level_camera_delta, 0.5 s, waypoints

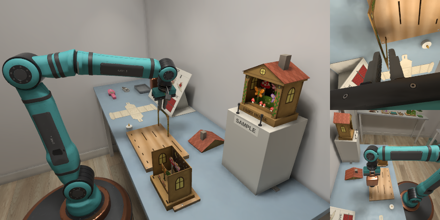R -30 439 942, -13 95 29, -91 0 -42, 15. Camera 587, -2 44 90, 100 3 0

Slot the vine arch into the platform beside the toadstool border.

R501528500500500500500
